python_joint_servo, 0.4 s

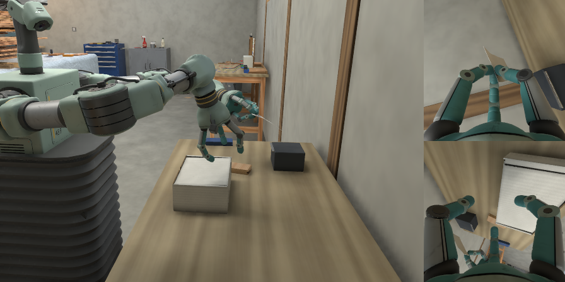R joints 100 25 -86 87 -121 95 60, 605 -59 173, 30 21 -93, -88 45 -18, 80, tips 0 -48 147, 42 24 147, -41 24 146. L joints 89 53 -92 86 -28 19 124, 692 192 220, 65 -74 -17, -35 -9 -93, 0, tips 0 9 145, 6 -3 145, -6 -4 146. Torso joints 264. Base. Camera 637 -989 503, -7 95 -31, 100 8 1
right.servo_j([1.741, 0.432, -1.496, 1.525, -2.108, 1.660, 1.055])
right.gripper.move(0.080)
right.move_thumb(0.000, -0.048, 0.147)
right.move_index(0.042, 0.024, 0.147)
right.move_middle(-0.041, 0.024, 0.146)
left.servo_j([1.547, 0.926, -1.613, 1.500, -0.482, 0.333, 2.169])
left.gripper.move(0.000)
left.move_thumb(0.000, 0.009, 0.145)
left.move_index(0.006, -0.003, 0.145)
left.move_middle(-0.006, -0.004, 0.146)
torso.move(0.264)
base.move(0.000, 0.000, 0.000)

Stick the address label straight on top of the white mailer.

right.servo_j([1.738, 0.432, -1.494, 1.526, -2.111, 1.661, 1.055])
right.move_middle(-0.042, 0.024, 0.147)
left.servo_j([1.830, 0.914, -1.960, 1.828, -0.214, 0.016, 2.169])
left.move_thumb(0.000, 0.002, 0.142)
left.move_index(-0.004, 0.002, 0.139)
left.move_middle(0.005, 0.003, 0.139)
torso.move(0.265)
